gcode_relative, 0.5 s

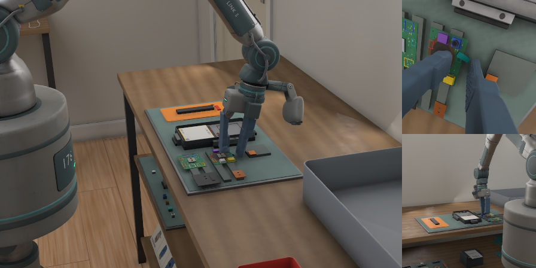R 550 150 28, -23 -7 -97, 92 30 -24, 26. Base. Camera 574 -1356 706, -7 92 -39, 100 6 -4

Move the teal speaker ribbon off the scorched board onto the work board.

G91 G1 X-3.0 Y1.3 Z-4.7
